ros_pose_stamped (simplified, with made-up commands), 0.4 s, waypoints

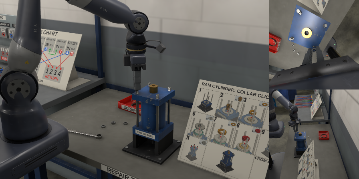R 363 -241 261, 0 0 -100, -75 -67 0, 16. Base. Camera -528 -850 665, 77 53 -36, 57 -82 -2
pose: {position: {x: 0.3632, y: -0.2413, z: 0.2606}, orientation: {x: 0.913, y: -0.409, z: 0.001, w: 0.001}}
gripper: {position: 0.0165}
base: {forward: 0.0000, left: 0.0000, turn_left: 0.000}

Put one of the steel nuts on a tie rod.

pose: {position: {x: 0.3633, y: -0.2407, z: 0.2528}, orientation: {x: 0.855, y: -0.518, z: 0.000, w: 0.001}}
gripper: {position: 0.0118}
base: {forward: 0.0000, left: 0.0002, turn_left: 0.000}
